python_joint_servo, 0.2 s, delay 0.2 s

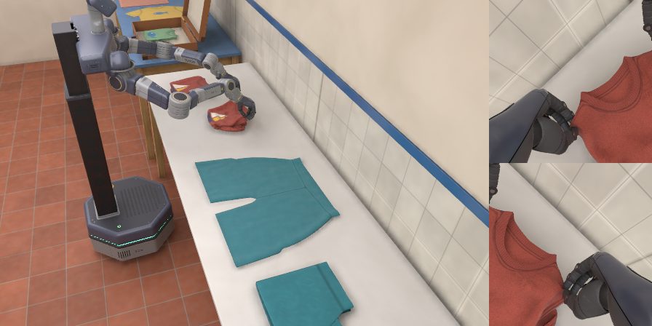R joints 46 80 -92 70 65 -50 26, 652 -268 75, 1 0 -100, 100 9 1, 0, tips 16 44 121, 21 58 124, 4 57 124, -13 55 122, -28 57 109. L joints -1 74 -75 51 43 -62 45, 664 -50 75, 1 0 -100, -98 18 -1, 0, tips 16 -45 122, 21 -58 125, 4 -55 124, -12 -52 121, -27 -54 109. Torso joints 542. Base. Camera -66 -1987 1226, 30 73 -62, 93 -37 1
right.servo_j([0.799, 1.388, -1.606, 1.222, 1.134, -0.867, 0.460])
right.gripper.move(0.000)
right.move_thumb(0.016, 0.044, 0.121)
right.move_index(0.021, 0.058, 0.124)
right.move_middle(0.004, 0.057, 0.124)
right.move_ring(-0.013, 0.055, 0.122)
right.move_little(-0.028, 0.057, 0.109)
left.servo_j([-0.012, 1.285, -1.315, 0.885, 0.742, -1.081, 0.786])
left.gripper.move(0.000)
left.move_thumb(0.016, -0.045, 0.122)
left.move_index(0.021, -0.058, 0.125)
left.move_middle(0.004, -0.055, 0.124)
left.move_ring(-0.012, -0.052, 0.121)
left.move_little(-0.027, -0.054, 0.109)
torso.move(0.542)
base.move(0.000, 0.000, 0.000)

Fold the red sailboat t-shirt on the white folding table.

right.servo_j([0.862, 1.426, -1.581, 1.340, 1.125, -0.908, 0.499])
right.move_thumb(0.016, 0.052, 0.118)
right.move_index(0.020, 0.053, 0.123)
right.move_middle(0.004, 0.056, 0.123)
left.servo_j([0.033, 1.320, -1.328, 1.011, 0.746, -1.155, 0.835])
left.move_thumb(0.016, -0.054, 0.118)
left.move_index(0.020, -0.049, 0.122)
left.move_middle(0.004, -0.053, 0.123)
left.move_ring(-0.013, -0.053, 0.121)
torso.move(0.540)
